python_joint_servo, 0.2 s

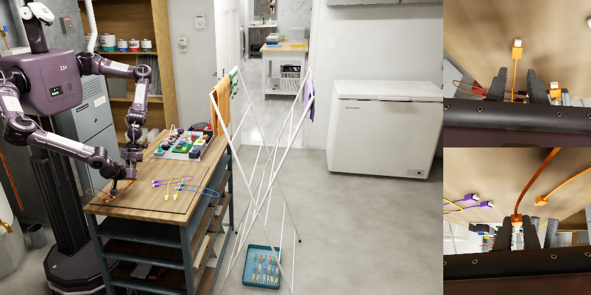R joints 65 28 -104 68 -33 32 27, 486 -6 77, -15 75 -65, -96 -25 -8, 15. L joints 77 28 -116 91 -40 1 -130, 428 32 65, -5 -36 -93, 99 -16 0, 29. Torso joints 876. Base. Camera 1457 -999 848, -40 81 -43, 90 43 -4
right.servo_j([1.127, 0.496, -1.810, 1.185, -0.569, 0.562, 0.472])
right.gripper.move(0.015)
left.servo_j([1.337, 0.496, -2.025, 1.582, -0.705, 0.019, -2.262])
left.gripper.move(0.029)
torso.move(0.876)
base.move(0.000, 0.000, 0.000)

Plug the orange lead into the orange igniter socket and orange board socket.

right.gripper.move(0.000)
left.servo_j([1.306, 0.483, -2.042, 1.534, -0.678, 0.030, -2.299])
